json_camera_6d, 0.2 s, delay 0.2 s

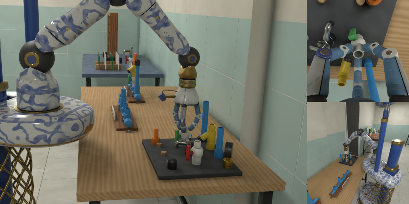R 113 90 1347, -4 97 25, 28 -23 93, 24, tips 0 -20 146, 17 10 147, -18 10 147. Base. Camera 1259, 3 -97 -25
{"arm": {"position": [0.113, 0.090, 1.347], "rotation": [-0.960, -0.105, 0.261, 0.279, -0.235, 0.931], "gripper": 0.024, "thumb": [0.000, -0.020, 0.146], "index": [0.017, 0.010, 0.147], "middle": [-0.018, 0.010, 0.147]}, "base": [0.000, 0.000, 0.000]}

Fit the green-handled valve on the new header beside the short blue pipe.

{"arm": {"position": [0.112, 0.092, 1.348], "rotation": [-0.960, -0.104, 0.262, 0.279, -0.236, 0.931], "gripper": 0.003, "thumb": [0.000, -0.005, 0.141], "index": [0.000, 0.000, 0.138], "middle": [0.000, 0.001, 0.138]}, "base": [0.000, 0.000, 0.000]}
